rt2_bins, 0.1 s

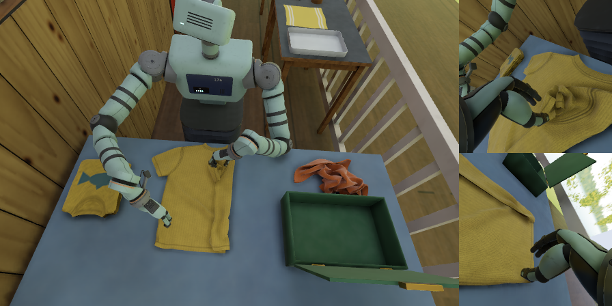R 655 -123 880, 12 0 -99, 49 87 6, 33, tips 12 16 105, 18 62 105, 3 62 105. L 416 67 877, 2 0 -100, -5 100 0, 26, tips 13 -20 105, 18 -58 106, 3 -59 105. Base. Camera 875 85 1697, -53 2 -85, -5 100 5

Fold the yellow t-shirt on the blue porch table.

0 138 126 124 128 128 125 149 128 128 128 128 128 128 128 128 128 128 128 128 128 128 128 173 128 128 128 128 128 128 128 128 128 128 128 128
